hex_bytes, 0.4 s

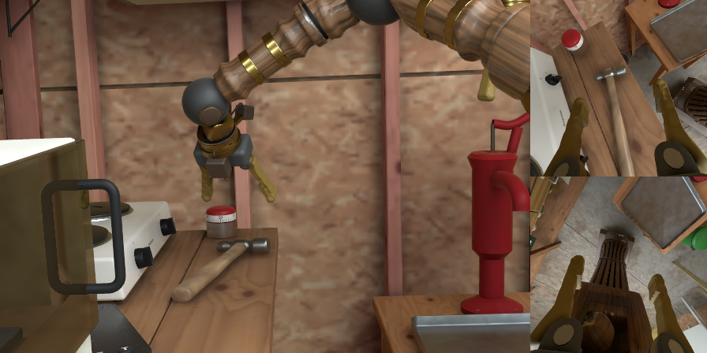R 398 49 1141, 0 100 0, 91 0 42, 100. L -53 204 1192, 18 77 61, 96 0 -28, 100. Camera 337, -1 15 99, 100 4 0

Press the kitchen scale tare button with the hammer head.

8008008008008008000008047FE80680080080000C
